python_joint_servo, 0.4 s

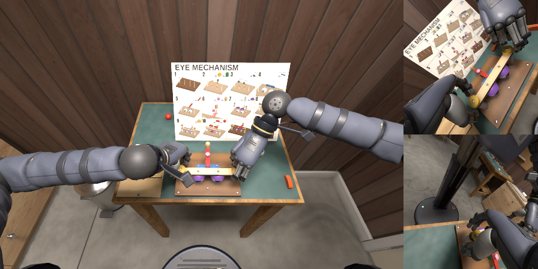R joints 66 45 -81 104 109 -82 -86, 387 -138 954, 0 0 -100, -76 65 0, 39, tips 17 21 124, 24 74 125, 6 75 125, -10 40 66, -22 39 59. L joints 55 43 -81 135 28 -80 64, 394 70 954, -1 0 -100, -90 43 1, 39, tips 12 -20 124, 24 -74 125, 7 -74 125, -10 -40 66, -22 -39 59. Torso joints 768. Base. Head 0 52. Camera 125 1 1472, 61 0 -79, 0 -100 0
right.servo_j([1.160, 0.793, -1.409, 1.816, 1.910, -1.436, -1.494])
right.gripper.move(0.039)
right.move_thumb(0.017, 0.021, 0.124)
right.move_index(0.024, 0.074, 0.125)
right.move_middle(0.006, 0.075, 0.125)
right.move_ring(-0.010, 0.040, 0.066)
right.move_little(-0.022, 0.039, 0.059)
left.servo_j([0.955, 0.753, -1.413, 2.357, 0.492, -1.388, 1.117])
left.gripper.move(0.039)
left.move_thumb(0.012, -0.020, 0.124)
left.move_index(0.024, -0.074, 0.125)
left.move_middle(0.007, -0.074, 0.125)
left.move_ring(-0.010, -0.040, 0.066)
left.move_little(-0.022, -0.039, 0.059)
torso.move(0.768)
base.move(0.000, 0.000, 0.000)
head.move(0.001, 0.909)

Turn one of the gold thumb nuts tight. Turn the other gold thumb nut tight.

right.servo_j([1.195, 0.660, -1.423, 1.673, 1.917, -1.447, -1.499])
right.gripper.move(0.040)
right.move_thumb(0.015, 0.020, 0.124)
right.move_index(0.023, 0.075, 0.125)
right.move_middle(0.006, 0.073, 0.125)
right.move_ring(-0.010, 0.040, 0.065)
right.move_little(-0.021, 0.039, 0.059)
left.servo_j([0.952, 0.740, -1.418, 2.363, 0.484, -1.406, 1.124])
left.gripper.move(0.040)
left.move_thumb(0.015, -0.019, 0.124)
left.move_ring(-0.010, -0.040, 0.065)
head.move(0.000, 0.907)
